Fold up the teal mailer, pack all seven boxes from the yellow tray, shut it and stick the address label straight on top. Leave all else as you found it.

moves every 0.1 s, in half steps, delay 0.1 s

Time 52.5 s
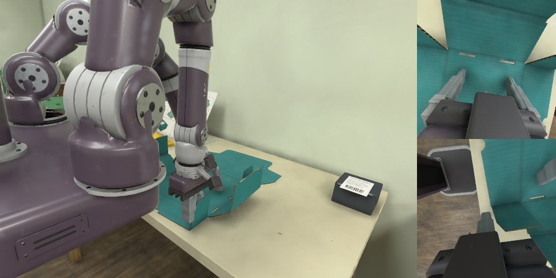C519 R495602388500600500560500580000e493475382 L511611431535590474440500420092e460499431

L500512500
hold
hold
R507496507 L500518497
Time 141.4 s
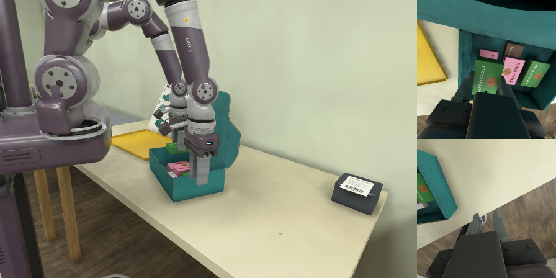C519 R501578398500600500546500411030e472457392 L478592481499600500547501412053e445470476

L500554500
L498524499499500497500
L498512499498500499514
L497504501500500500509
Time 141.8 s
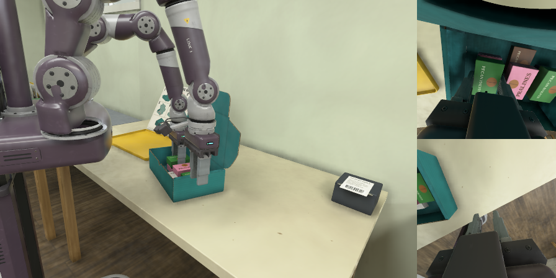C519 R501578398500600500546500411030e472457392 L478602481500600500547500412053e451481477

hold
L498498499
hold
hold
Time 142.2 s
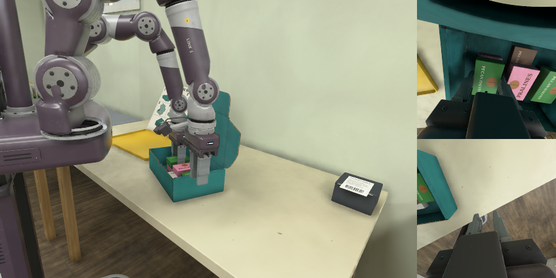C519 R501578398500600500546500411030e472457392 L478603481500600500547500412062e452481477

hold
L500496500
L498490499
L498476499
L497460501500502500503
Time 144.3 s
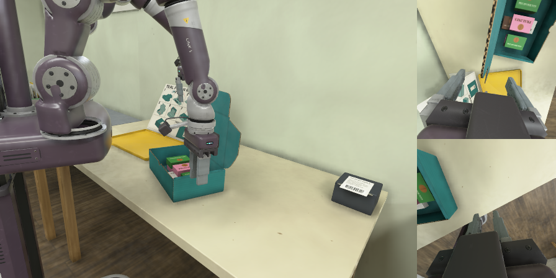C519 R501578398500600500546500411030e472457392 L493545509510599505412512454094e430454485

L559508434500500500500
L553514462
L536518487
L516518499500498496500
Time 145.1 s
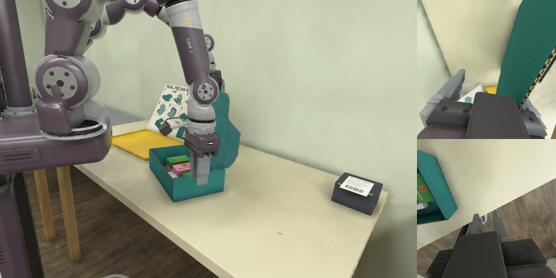C519 R501578398500600500546500411030e472457392 L508548497518598509414521454094e439459480

L490498497517500468500
L488502494515500472500
L479516489507500486500
L470532484501500503500
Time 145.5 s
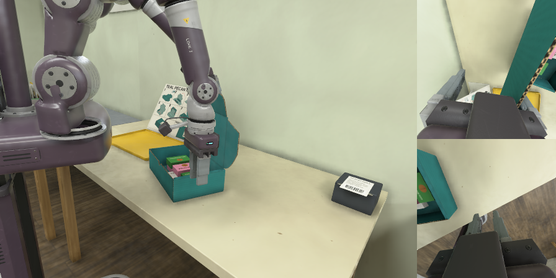C519 R501578398500600500546500411030e472457392 L506546497538590520420543457094e429453476

L465548484494500515500
L468558483492500520500
L470558484492500520500
L472552485492500516500
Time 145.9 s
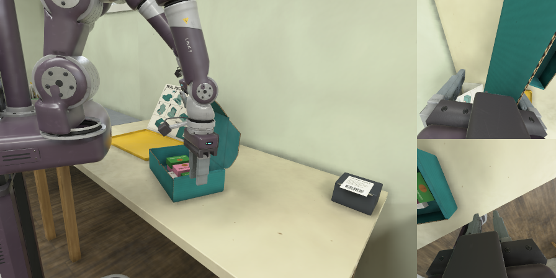C519 R501578398500600500546500411030e472457392 L499553493530594515417534456094e430453475

L477550488496498512500
L485546494
L497544501503500495500
L506542505509500487500
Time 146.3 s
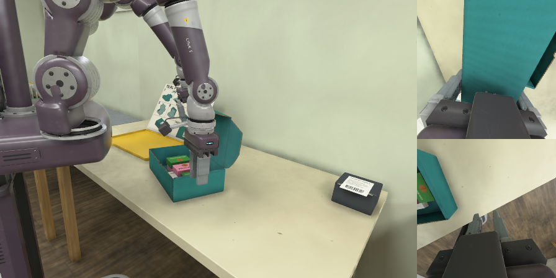C519 R501578398500600500546500411030e472457392 L495562490522597512414525455094e434457476

L514534512514498478500
L520524513515498472500
L514514507508500480500
R503496504500496500513 L502500501
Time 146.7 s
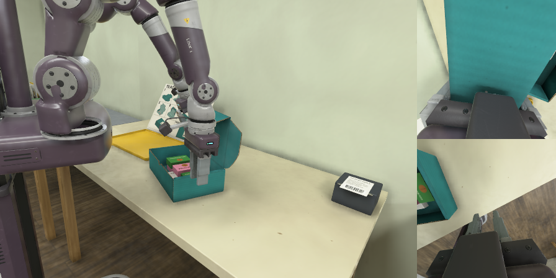C519 R501578398500600500546500411030e472457392 L498569492535591520419540457094e434462475

R525484517500478500500 L483472502495500509500
R546470533500458500500 L466448505492500520500
R559462542500446500525 L456440511487500525500
R569454549500436500500 L450448540484500526500
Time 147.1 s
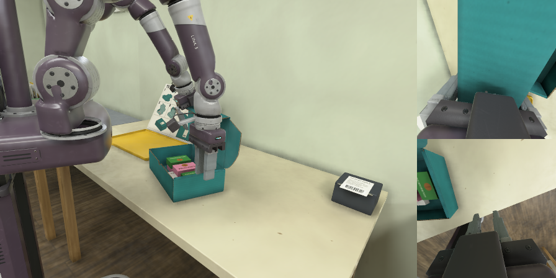C519 R506575402500600500560500420035e473457394 L495564493532593518418537456094e432456476

R577446556500426500513 L451458569484498526496
R582444558501424498500 L451472590485488524500
R583448557501430498504 L455486596485472519490
R577458551501450498500 L458502595486452518500
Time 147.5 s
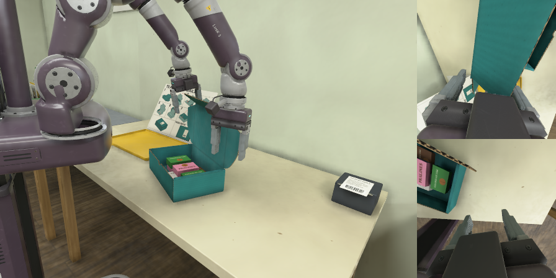C519 R522564414499600500592501461068e476457398 L485554506515599508415517451090e428451483

R571472546501482498493 L464514592487436516492
R567492537501526498500 L478516581490430511500
R559506530501556498490 L496516568494428508493
R533510528501556498500 L523516552497424505500
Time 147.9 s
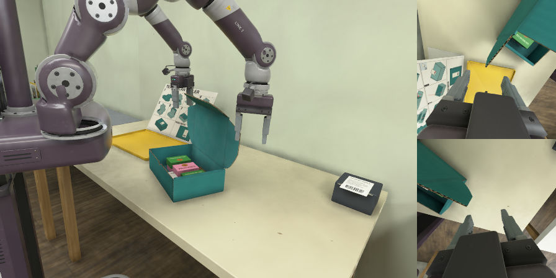C519 R538557424500600500597500474065e483462403 L478556525503600501441503419072e430456495

R510508525501540498500 L540514536499424502497
R499504515501520498500 L537510512500442500500
L524506492501462498500
L513502489501482498500
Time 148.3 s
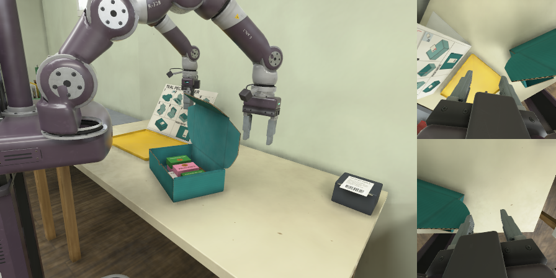C519 R542559429500600500585500447062e487467406 L485559533499600499488499401062e437464501

R497500496500500500500
hold
hold
R498498499
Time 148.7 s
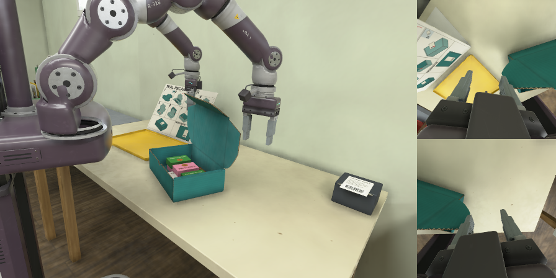C519 R542559429500600500585500447062e487467406 L487560531500600500496500400062e438464501

hold
R496496498
hold
hold
R495498497 L495498497
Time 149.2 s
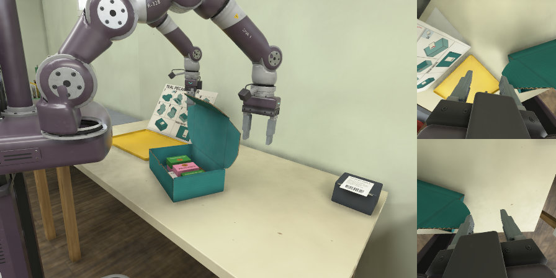C519 R542559429500600500585500447062e487466406 L487560531500600500496500400062e438464501

R475500492 L481498485
R455500486 L465498473
R446498488 L458498463
R446498492 L463498458
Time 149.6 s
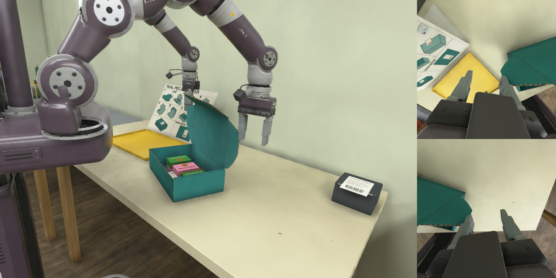C519 R537559428500600500584500447062e484463405 L483560529500600500496500400062e435461499

R445498506501494503500 L474498450500506500500
R445498519501486503500 L486498445498516499500
R456500529502464501500 L500500448497540501500
R466500539502440501500 L515502454499564502500
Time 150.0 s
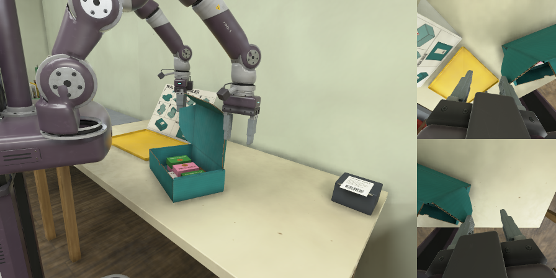C519 R526559427500600499587499451061e477458405 L477559519501600501490501400062e431456493

R475500544499426502500 L522500457499576502500
R479500545499420502500 L524500458500578500500
R485500546502420501500 L529500461498578499500
R491498547502420501500 L532498465498578499500
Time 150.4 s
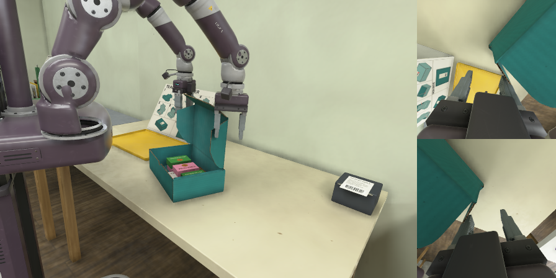C519 R521559436500600499600500501062e474458409 L481559510500600501441501419062e433456489

R492500546500422500500 L532498469500578500500
R491500540500422500500 L525500473500578500500
R489502535500422500500 L520502474500578500500
R489504530500420500505 L517504475500576500504
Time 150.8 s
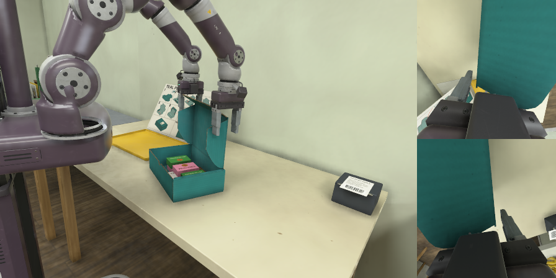C519 R519559445500600500582500557062e474460414 L488559504500600500406500466063e437458486

R489506526500420500500 L515504476498576499500
R487504520502428501500 L511504479498572499500
R491504513503456499500 L506504485501546498500
R495502504501484498500 L501502494501516498500
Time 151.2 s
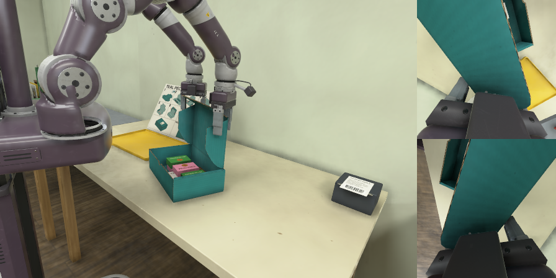C519 R516560451499600499536501593067e473461417 L491560499499600500402499522067e439459484

L499500497
hold
hold
hold
R486506493 L486506493
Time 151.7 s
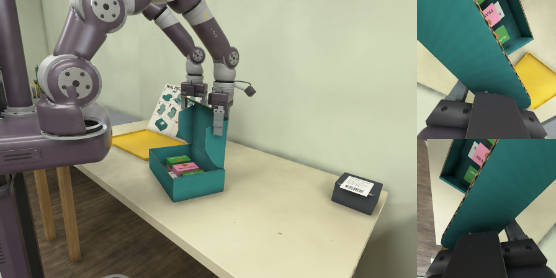C519 R516560452500600500529500596067e473461417 L491560498500600500404500530067e439459483

R472512488500502500504 L474514484500498500504
R463520485 L465520480
R459528483500500500506 L463528476500498500511
R459534483 L463534476
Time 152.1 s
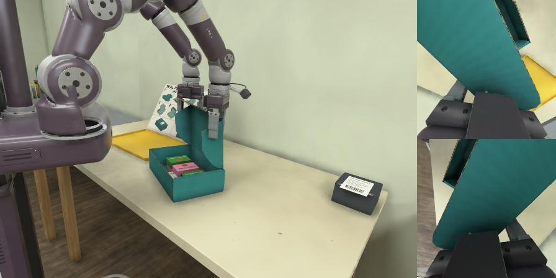C519 R511563449500600500530500595071e471460416 L487563495500600500404500529071e438458482

R462538487500500500511 L465538475500500500510
R464546486 L468546479
R474548484500502500505 L472548488500496500506
R484550478500514500500 L473552500499486502500
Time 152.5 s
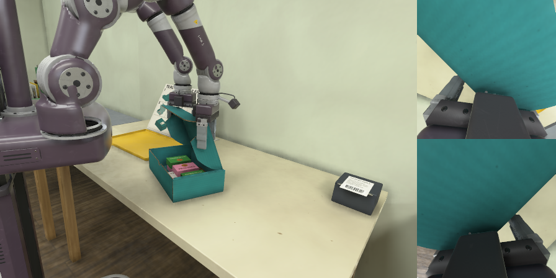C519 R504571446500600500530500595089e469460417 L480571491501600500404501529089e438459481

R491552473499530502500 L474552511499470502500
R503550468499554502500 L475550523501446503500
R509542464497570501500 L473540531501428503500
R507524474498550499500 L472504533500444500500
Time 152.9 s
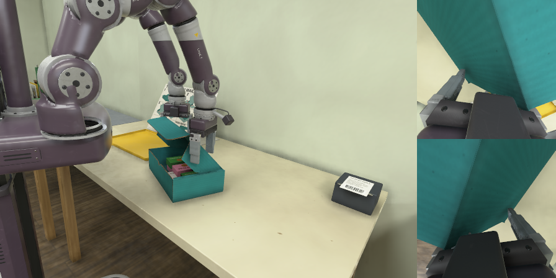C519 R502581441500600501550499586094e473465417 L475581493501600500400501507094e441464484

R501510489498520499500 L468466531500468500500
L462430512502468501500
L459410488501458503500
L467416460501462503500
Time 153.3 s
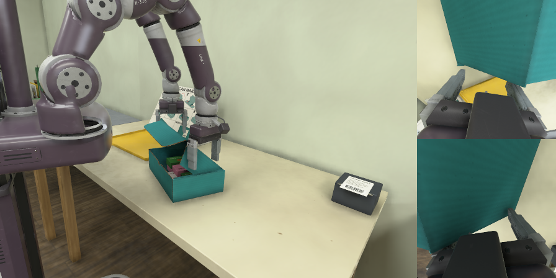C519 R504584438500600501569499572094e475467416 L468576498501600500404501473094e434458486

L478434437501472503500
L493456413499486502500
L508476398499496502500
L523496399
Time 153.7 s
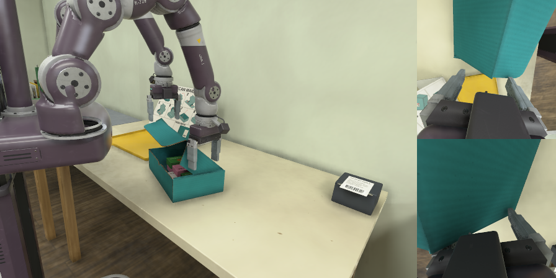C519 R504584438501600501569499572094e475467416 L464562486500600500412501453094e423449477

R501498494499500502491 L533512409
R514488482499506502500 L530530432
R531480475497516501469 L522542457
R551484488498536499500 L515540476
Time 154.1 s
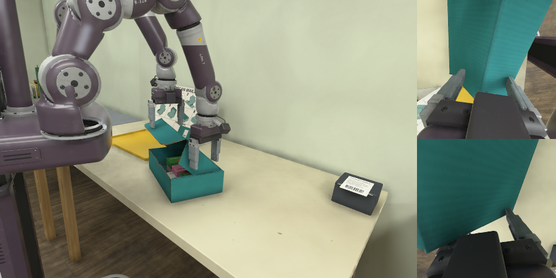C519 R505583437500600501570500571085e476466415 L469564468499600501412500453094e428451468

R568494508500550500467 L512534486
R580504528500538500500 L509526491
R582516542498520499476 L509518491499500497500
R570526556 L504510493
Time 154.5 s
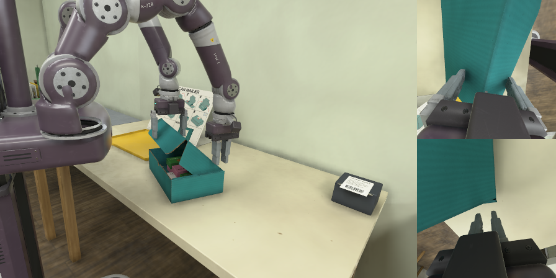C519 R518582438499600500587501549022e482470415 L472572464499600500412500453094e434456466

R549532570
R506540584
R467548593
R450548589
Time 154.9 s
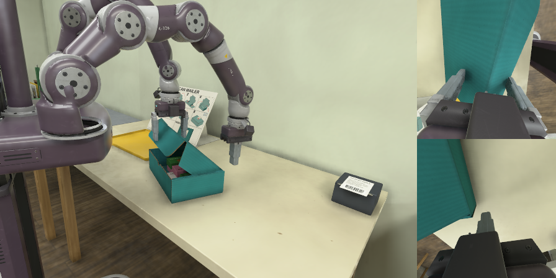C519 R528589452499600499589502546000e488483424 L472573463500600500412500453094e435457466

R447542576 L500504500
R447530549 L505516503502500496500
R450520523 L512528506504500493500
R469508509 L518532509506500489500
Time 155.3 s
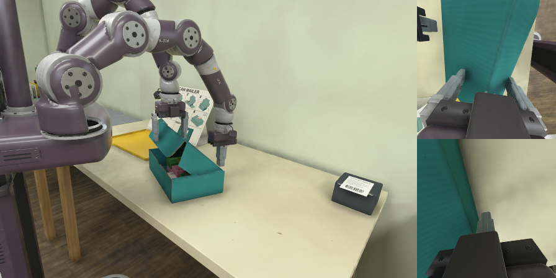C519 R517598467500600499589501546000e483490434 L473574464501600501412501453094e436457466

R489502503 L522532514506500488500
L520530513508500484500
L515530510511500483500
L507526504510500485500
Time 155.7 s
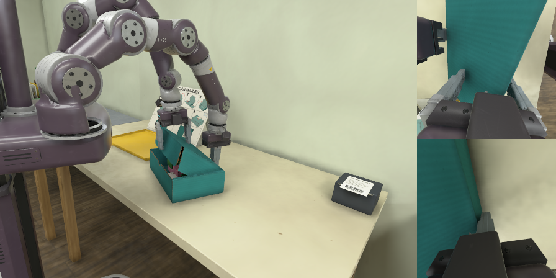C519 R513599469500600499589500546000e481490435 L477581466509599505412511453094e440462465

L500526500507500486500
L493524496
L486522493498500499500
L478516486494500512500
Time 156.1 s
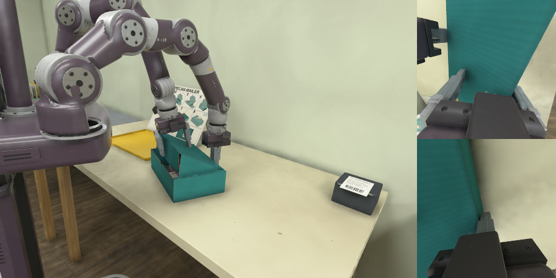C519 R513599469500600499589500546000e482490435 L477586466519598511414522454094e437467463

L470508484488500523500
L469512486485500528500
L470520489486500527500
L474528489489500521500
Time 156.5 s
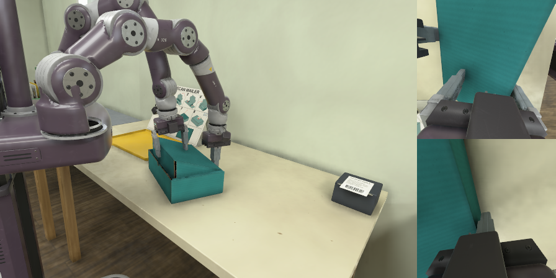C519 R513599468500600499589500546000e482490435 L474587464509599505412510453094e444464464

L475536492
L479544498
L480546508
L503500499500500500500
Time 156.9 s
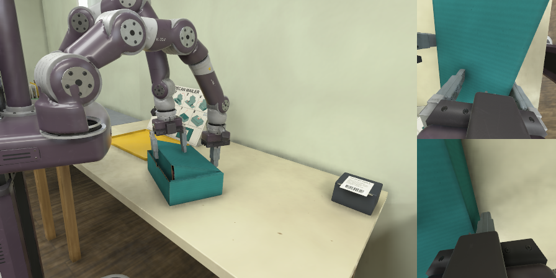C519 R513599469500600499589500546000e481490435 L473588461511599501411510455094e445465463

L503500499500500500500
L505504507
hold
L484510492498502508500
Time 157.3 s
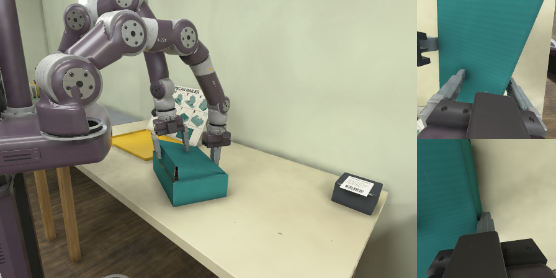C519 R513599468500600499589500546000e481490435 L476587461515599501412514455094e443465463

R498500499
hold
hold
hold
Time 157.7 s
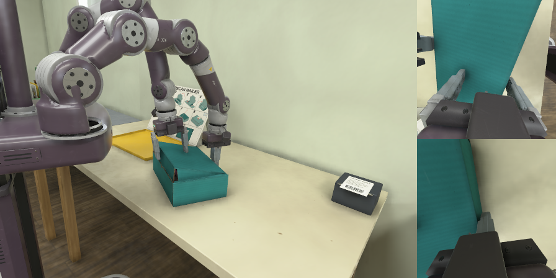C519 R513599469500600499589500546000e481490435 L475588460513599501411512456094e444465463

L480482490499502511500
L472462485497504519491
L478454477496506521500
L486460475499506520461
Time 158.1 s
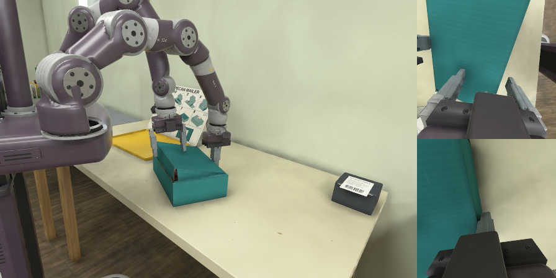C519 R513599469500600499589501546000e481490435 L472584459507600500410506457089e443462462

L492472476500504513500
L496488478500502504460
L498498483
L499506488498500499481
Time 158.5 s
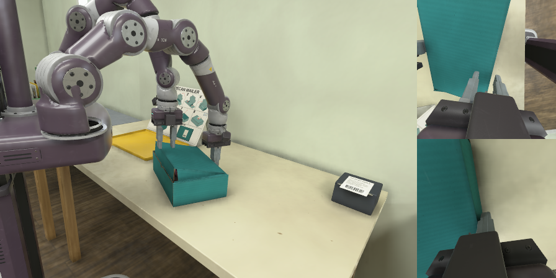C519 R513599469500600499589500546000e481490435 L470578454497600500409497459020e440459460

L500514491
L501518494
L499520497
L496522498
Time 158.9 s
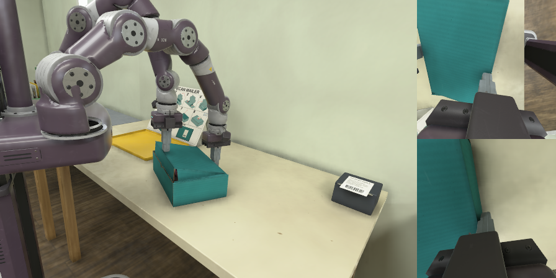C519 R513599469500600499589500546000e481490435 L471581453498600499409497459000e442461459

L496524498
L496528498
L496528498
L496528500
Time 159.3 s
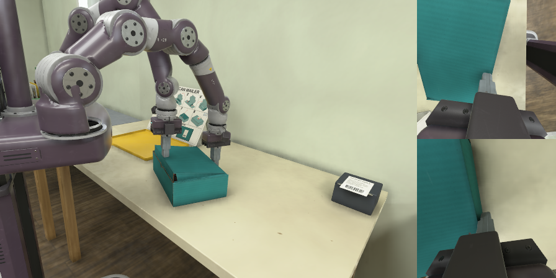C519 R513599469500600499589500546000e481490435 L470586452498600499409497459000e445464458

L496526500
L496522500
L496516498
L496512498
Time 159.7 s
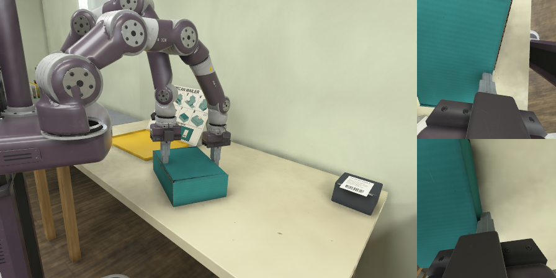C519 R513599469500600499589500546000e481490435 L470591452498600499409498459000e448468457

L498510499
L498508499
L498508499
hold
